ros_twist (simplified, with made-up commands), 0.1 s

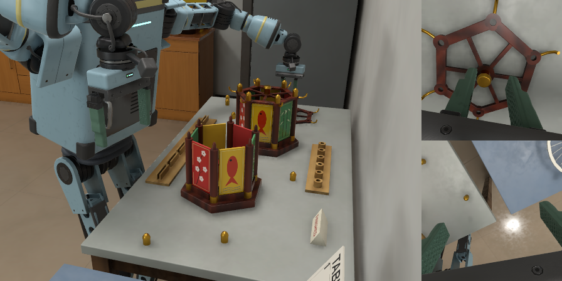R 412 -381 372, 0 0 -100, 0 -100 0, 110. L 317 709 118, 0 -1 -100, -98 -21 0, 36. Base. Camera 939 -935 690, -47 78 -42, 85 52 0

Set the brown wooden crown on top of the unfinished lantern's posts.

right_twist: {linear: {x: 0.000, y: 0.000, z: 0.000}, angular: {x: 0.00, y: 0.00, z: 0.00}}
right_gripper: {position: 0.110}
left_twist: {linear: {x: -0.021, y: 0.093, z: -0.139}, angular: {x: 0.00, y: 0.00, z: 0.00}}
left_gripper: {position: 0.036}
cmd_vel: {linear: {x: 0.000, y: 0.000}, angular: {z: 0.00}}
